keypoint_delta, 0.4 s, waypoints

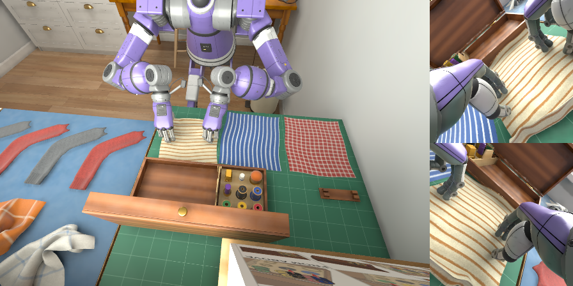R -169 604 476, 0 100 -1, 7 -1 -100, 25, tips 14 23 125, 24 63 125, 6 64 125, -10 40 66. L -18 604 474, 0 100 -1, 28 1 96, 24, tips 15 -24 125, 24 -63 125, 6 -62 125, -10 -40 65. Base. Camera 1379, 0 81 59, 100 0 0

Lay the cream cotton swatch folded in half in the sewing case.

R500504499501501480498501519t501514497i499495499m500493498r500500497 L500504499495500480505500516t501486497i499504499m500504498r500500496 B500500500
